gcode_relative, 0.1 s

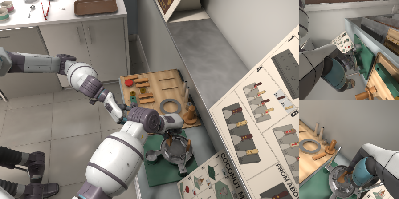R 849 -207 179, 7 3 -100, 98 20 8, 0, tips 22 44 153, 25 69 155, 9 55 80. L 735 -51 138, 88 0 -47, 0 100 0, 34, tips 21 -31 154, 30 -85 154, 5 -85 155. Base. Camera 633 -705 1027, 16 63 -76, 98 -22 2

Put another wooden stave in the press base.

T1 G91 G1 X20.4 Y0.7 Z-2.4 A-0.2 B-0.2 C0.7 S0.2
T2 G91 G1 X10.6 Y18.1 Z-2.6 A0.1 B7.4 C0.0 S34.1
